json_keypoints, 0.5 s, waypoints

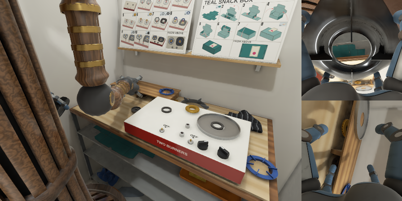R 673 -197 911, 89 11 -44, 39 -66 64, 164, tips 0 -92 179, 91 0 179, 0 92 179, -92 0 179. L 219 166 947, 14 -10 -98, -17 98 -12, 195, tips 0 126 167, 127 0 167, 0 -127 167, -127 0 167. Base. Camera -374 -473 1362, 88 11 -47, 12 -99 -1
{"right": {"points": [565.6, -210.1, 963.9, 636.7, -136.1, 853.1, 708.7, -257.9, 969.9], "thumb": [0.0, -91.6, 178.9], "index": [91.5, -0.1, 179.2], "middle": [-0.3, 91.5, 179.0], "ring": [-91.6, 0.0, 178.8]}, "left": {"points": [202.3, 177.9, 1064.8, 201.0, 271.1, 933.2, 237.6, 60.5, 960.1], "thumb": [0.0, 126.4, 167.2], "index": [126.6, 0.3, 167.4], "middle": [0.1, -126.8, 167.5], "ring": [-126.8, 0.3, 167.5]}, "base": [0.0, 0.0, 0.000]}

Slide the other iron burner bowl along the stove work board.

{"right": {"points": [585.5, -210.0, 953.1, 656.2, -136.2, 841.6, 728.8, -258.1, 959.1], "thumb": [0.0, -91.7, 178.8], "index": [91.8, -0.1, 179.1], "middle": [-0.3, 91.9, 179.0], "ring": [-91.1, -0.3, 178.8]}, "left": {"points": [202.6, 178.2, 1065.7, 201.2, 271.1, 933.9, 237.8, 60.6, 961.1], "thumb": [-5.0, 84.4, 178.2], "index": [60.5, 0.2, 180.4], "middle": [0.1, -59.8, 179.5], "ring": [-63.8, 0.2, 179.4]}, "base": [0.1, 0.0, 0.000]}
